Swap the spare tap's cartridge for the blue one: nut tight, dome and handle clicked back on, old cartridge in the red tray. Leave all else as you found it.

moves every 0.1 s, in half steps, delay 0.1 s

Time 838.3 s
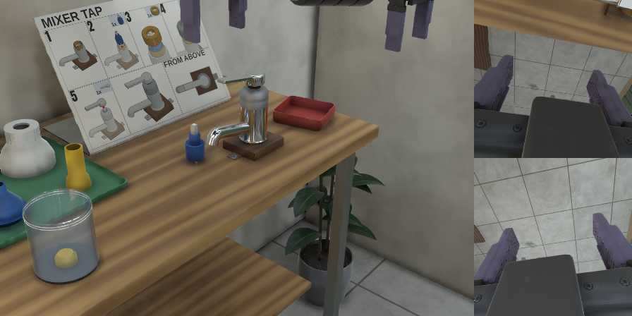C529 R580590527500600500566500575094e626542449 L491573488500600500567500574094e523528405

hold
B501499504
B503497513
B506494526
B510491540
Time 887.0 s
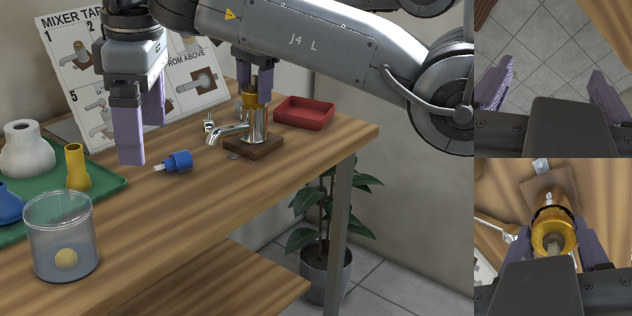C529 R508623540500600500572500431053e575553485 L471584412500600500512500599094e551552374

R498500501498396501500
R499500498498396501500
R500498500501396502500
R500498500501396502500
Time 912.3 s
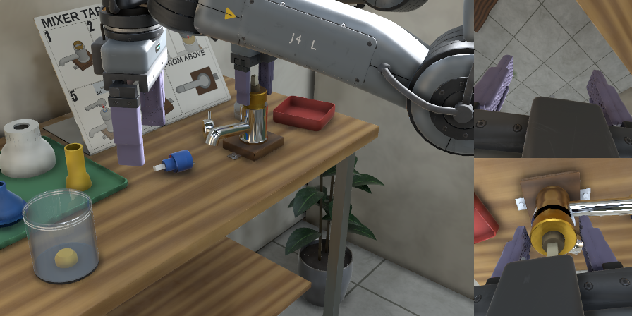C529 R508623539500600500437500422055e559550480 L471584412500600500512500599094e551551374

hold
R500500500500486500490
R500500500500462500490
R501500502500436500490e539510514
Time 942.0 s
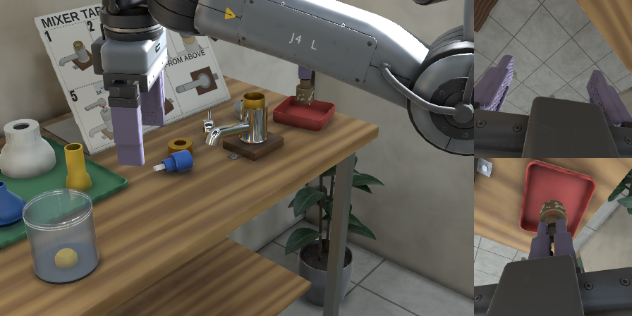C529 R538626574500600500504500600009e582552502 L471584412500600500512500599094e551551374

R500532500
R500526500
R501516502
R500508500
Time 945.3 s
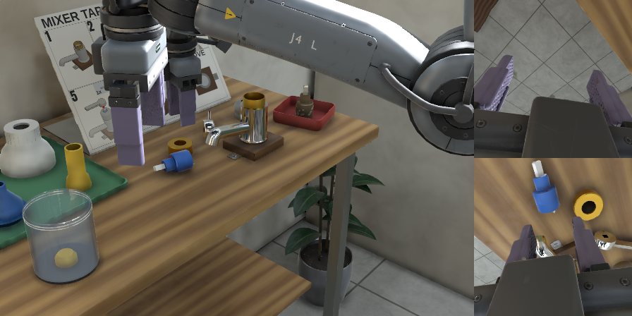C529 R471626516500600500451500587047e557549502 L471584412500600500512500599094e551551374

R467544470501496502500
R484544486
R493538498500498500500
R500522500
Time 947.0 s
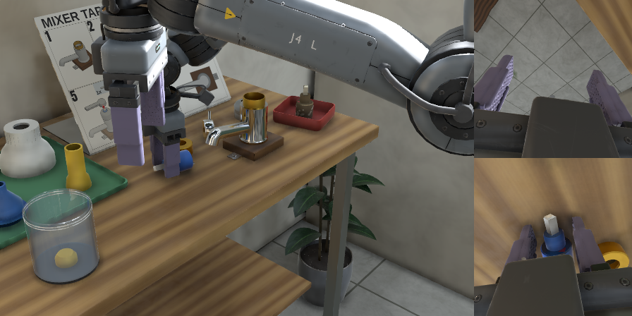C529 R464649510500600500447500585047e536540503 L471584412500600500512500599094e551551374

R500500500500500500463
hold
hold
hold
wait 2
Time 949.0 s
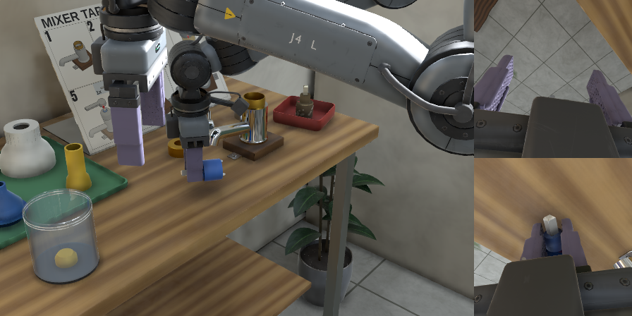C529 R481644493500600500483500599023e561551495 L471584412500600500512500599094e551551374

R572512482500526500500
R561516487500516500500
R536518494500508500500
R512518499
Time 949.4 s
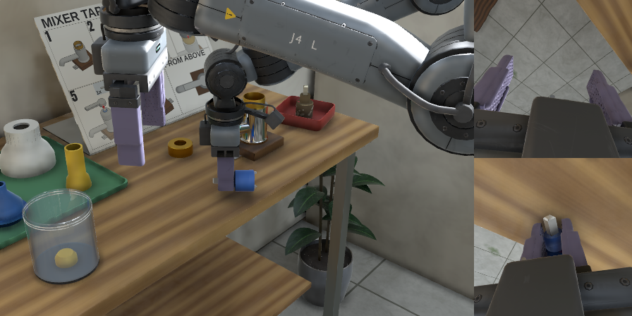C529 R496647490500600500500500600023e576553492 L471584412500600500512500599094e551551374

R498510501
R498504501500500500510
R500502500500500500508
hold
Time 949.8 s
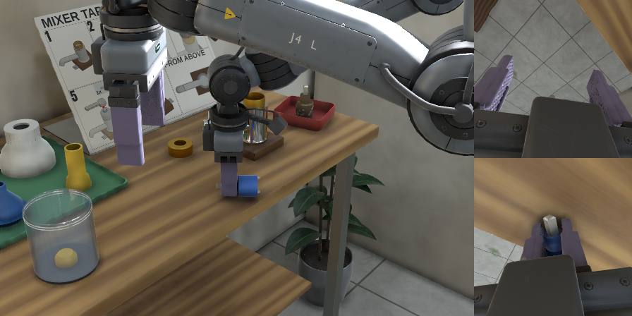C529 R496649490500600500501500600023e577553491 L471584412500600500512500599094e551551374

hold
hold
hold
hold
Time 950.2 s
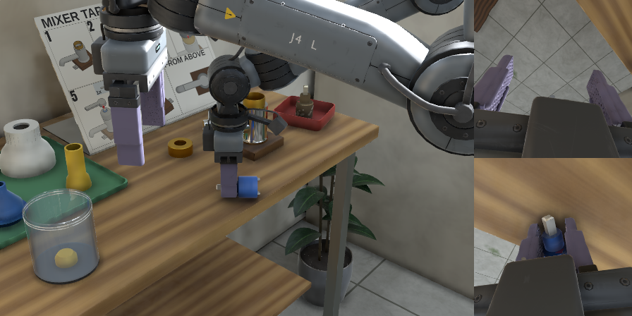C529 R496649490500600500501500600031e577553491 L471584412500600500512500599094e551551374

hold
hold
hold
R502502499498500480500
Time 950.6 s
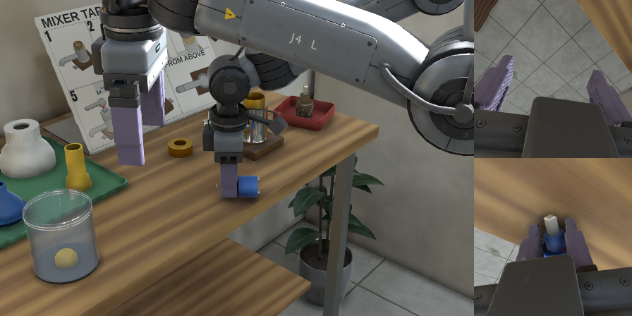C529 R496649490500600500501500600031e577553491 L471584412500600500512500599094e551551374

R504502499499500459500
R498498499501500450500
R504498499499500444500
R506496498499500452500
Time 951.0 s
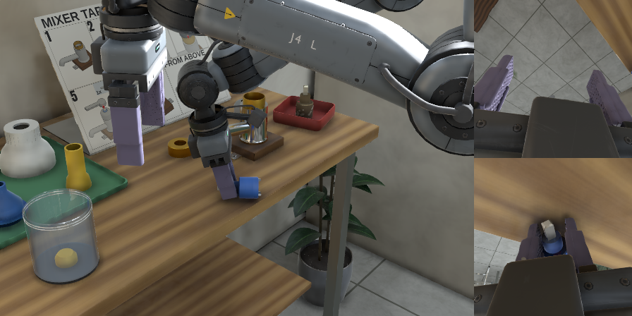C529 R497650490530596500501500600031e562551491 L471584412500600500512500599094e551551374

R501494498499500467500
R504498499500500471479
R502498499499500482500
R496496499500498494500
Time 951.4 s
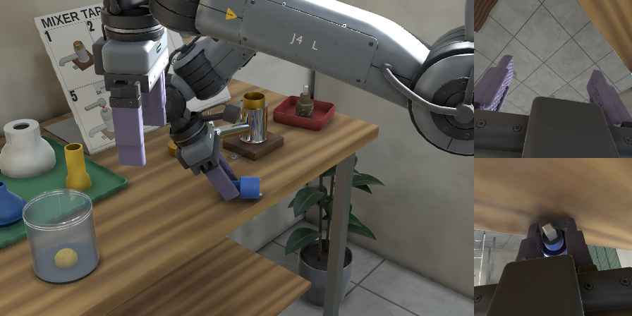C529 R497649490553585500501500600031e536542490 L471584412500600500512500599094e551551374

R506500500
R500500500500500500500
hold
hold
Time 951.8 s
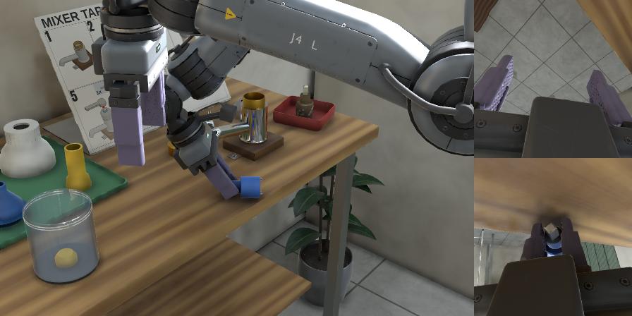C529 R497649490554584500501500600023e532539490 L471584412500600500512500599094e551551374

hold
R498496501501500510500
R498490501499500519500
R506486500500500523500
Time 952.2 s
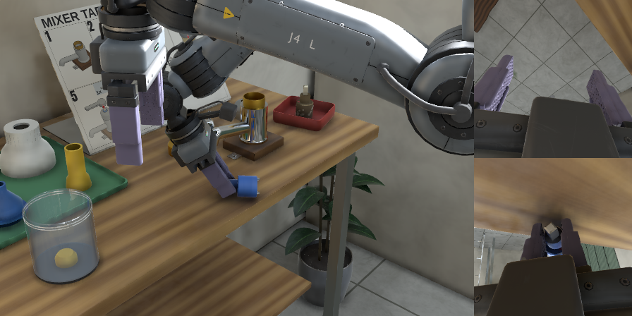C529 R496648490550587500501500600023e537542490 L471584412500600500512500599094e551551374

R498484501501500535500
R496482501500500546500
R499482502499500550500
R497482503501500554500e617512517
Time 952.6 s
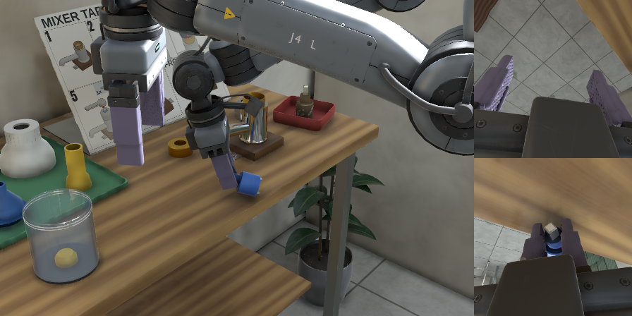C529 R497644490523597500501500600023e562551490 L471584412500600500512500599094e551551374

R494484502502500558500
R496486501502500558500
R496486499499500556500
R494486502500500558500
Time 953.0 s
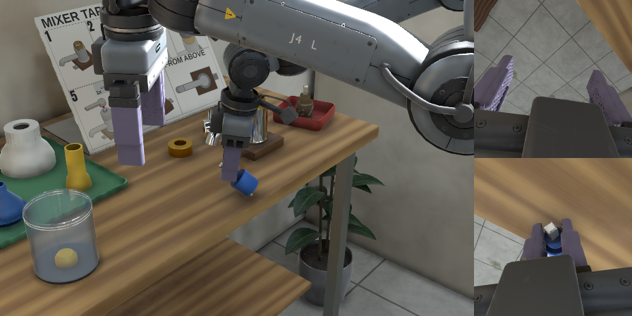C529 R496641490481598501501500600023e587552495 L471584412500600500512500599094e551551374

R494490502502500558500
R497492503502500558500
R496494501502500558500
R497498503502500558500
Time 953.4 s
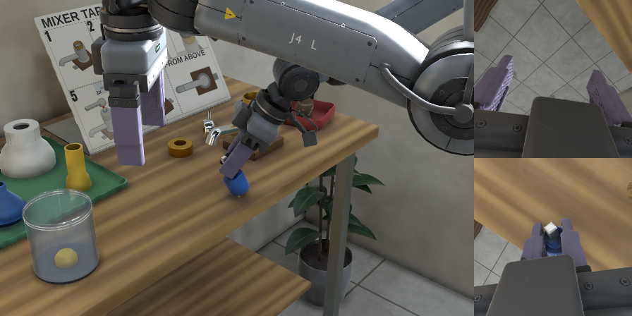C529 R494638490441581500501500600022e603548499 L471584412500600500512500599094e551551374

R496502501502500551500
R498506501501500541500
R498504501501500525500
R501504502
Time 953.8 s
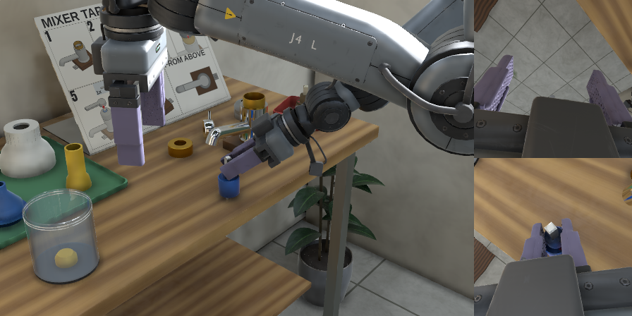C529 R494638490417556500501501600022e607547498 L471584412500600500512500599094e551551374

hold
R501504502502500499500
hold
R501504502500500500512
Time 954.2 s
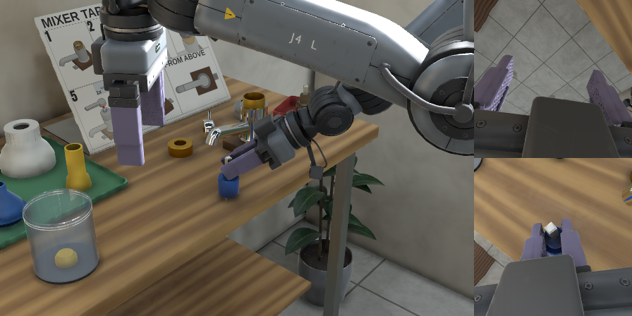C529 R494638490416554500501500600022e606547498 L471584412500600500512500599094e551551374

hold
hold
hold
R498502501501502498506
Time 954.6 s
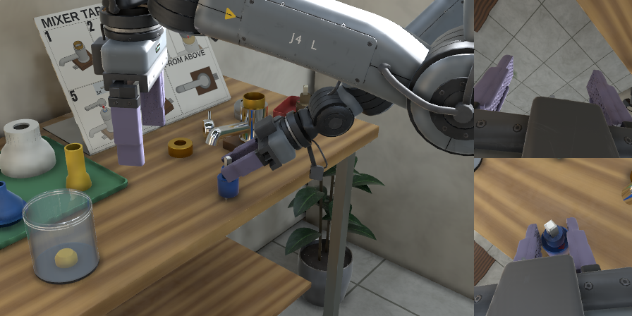C529 R494638490416554500500500600034e606547498 L471584412500600500512500599094e551551374

R502496499
R506486500500500500500
R515474502
R519462501
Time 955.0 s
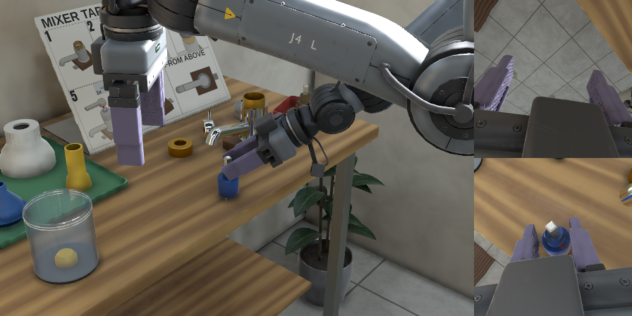C529 R495636490416554501501500600040e608547497 L471584412500600500512500599094e551551374

R518460499501498496500
R515464500504496491500
R506476500510492476500
R496492499518484460500
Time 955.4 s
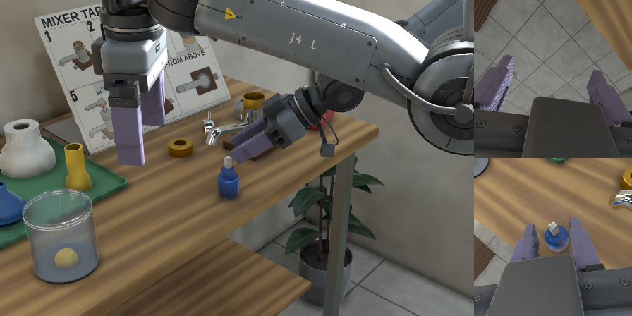C529 R499628490420559500499498600040e615543500 L471584412500600500512500599094e551551374

R489500499519478451500
R489500499518476447500
R493498496516474446500
R493498498514472446500
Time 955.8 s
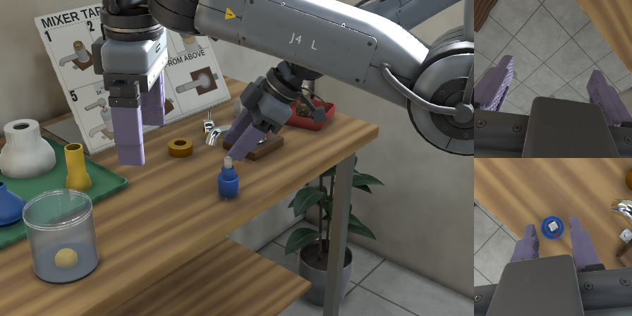C529 R497628490447585500479487597040e609545506 L471584412500600500512500599094e551551374

R492496500512472445500
R493496498508470446500
R495494497505472451500
R497494497503476458500
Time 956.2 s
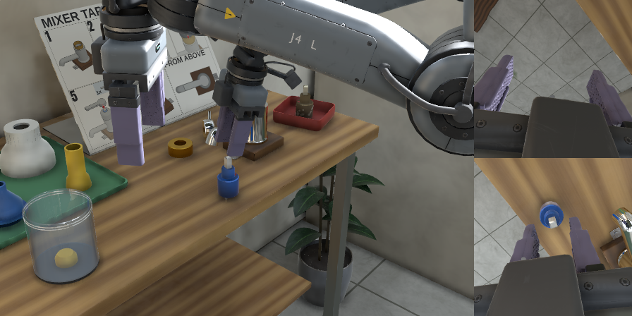C529 R496627490483599500454492588040e593550504 L471584412500600500512500599094e551551374

R497496497501486473500
R499500496499494488500
R502502499
hold
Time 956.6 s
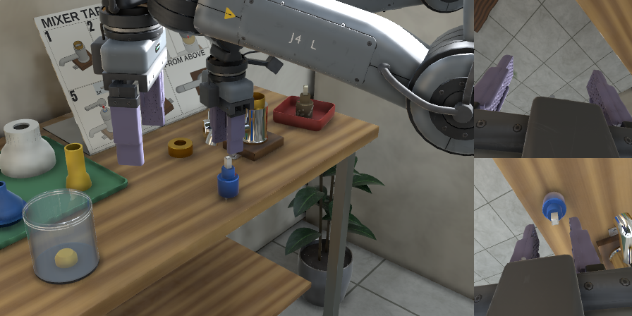C529 R496626490500600500445500583040e582552495 L471584412500600500512500599094e551551374

hold
R500510500500502500500
R501522502500504500500
R501532502501506502500
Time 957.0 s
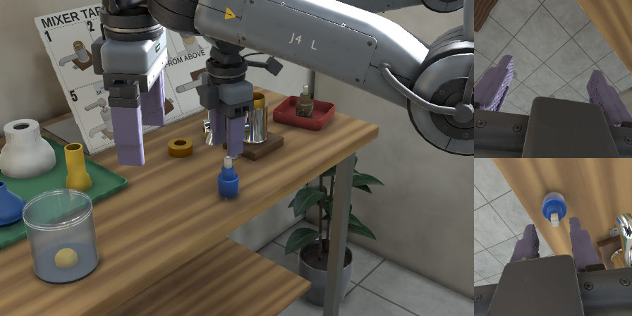C529 R495627490500600500446500584040e582552495 L471584412500600500512500599094e551551374

R501536502501508502500
R501532502500506500500
R499522502500504500500
R501512502
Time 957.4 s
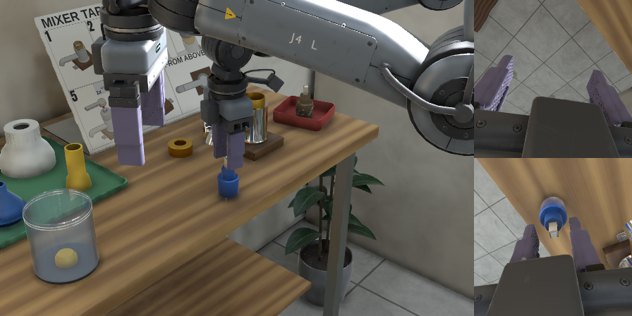C529 R496635490500600500450500586040e580552498 L471584412500600500512500599094e551551374

hold
hold
R499500498498500501460
hold
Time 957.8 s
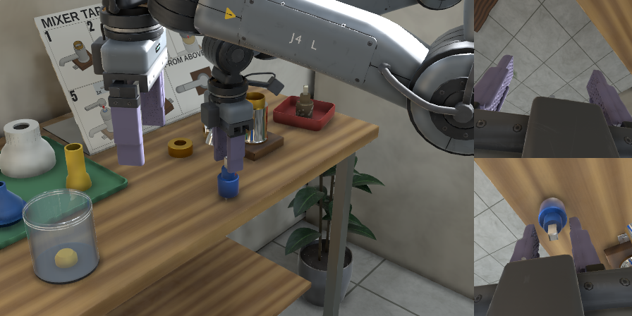C529 R496636490500600500450500587040e580552499 L471584412500600500512500599094e551551374

R500500500500500500500
hold
hold
hold
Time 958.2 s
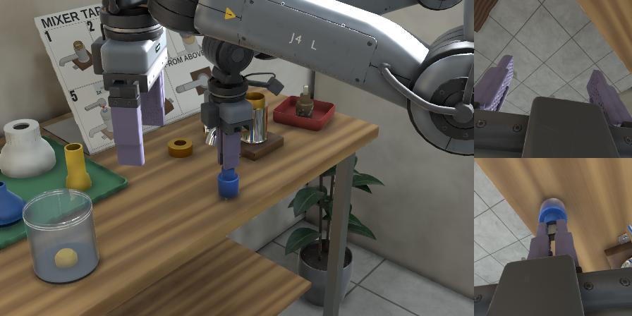C529 R496636490500600500450500587010e580552498 L471584412500600500512500599094e551551374

hold
hold
R500482500
R500462500500504500500
R499438498500520500500
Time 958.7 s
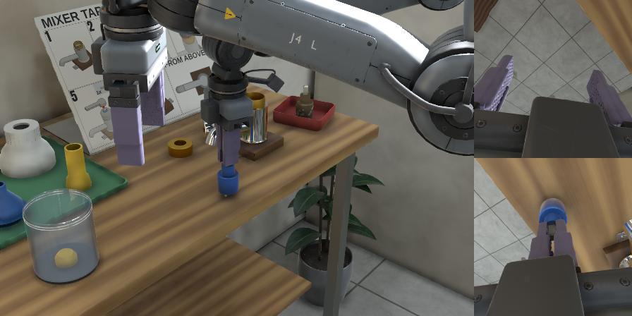C529 R496633490500600500451500587009e580552498 L471584412500600500512500599094e551551374

R500420500500540500500
R502422501499556498500
R502434506499570498500
R503446520500578500500
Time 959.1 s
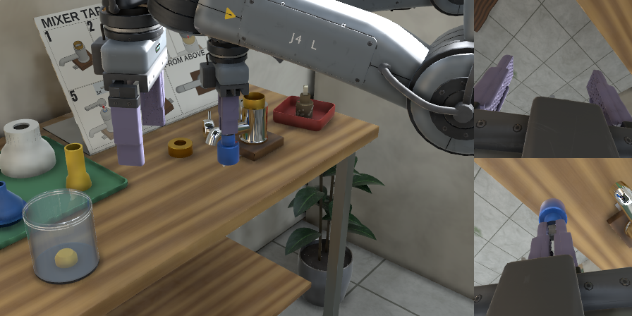C529 R496617491500600500482500598009e585552490 L471584412500600500512500599094e551551374

R510456535502582499500
R514468544501586498500
R512476549500588500500
R512480549500588500500
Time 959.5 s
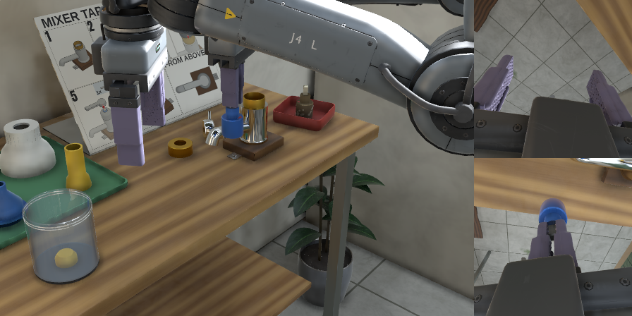C529 R498608499500600500546500589009e587552487 L471584412500600500512500599094e551551374

R513484548500588500500
R514488550502590499500
R512488551502590499500
R513488553500588500500
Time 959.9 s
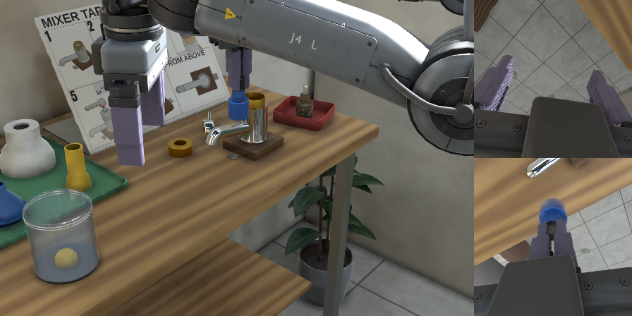C529 R501604510500600500592500539009e589552488 L471584412500600500512500599094e551551374

R515490554500588500500
R517492560500588500500
R517492568500588500500
R519494574500580500500
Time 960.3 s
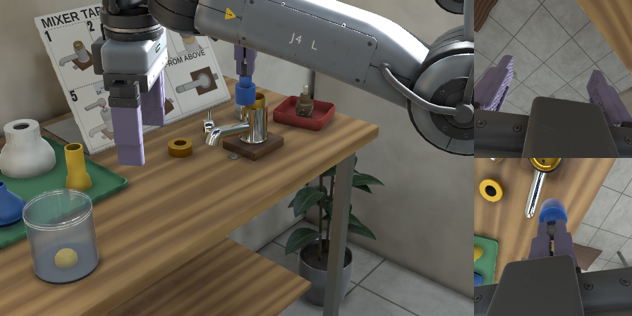C529 R504602522500600500596500472009e588552491 L471584412500600500512500599094e551551374

R520494578501566498500
R516496564501542498500
R511498547500518500500
R506500523500506500500
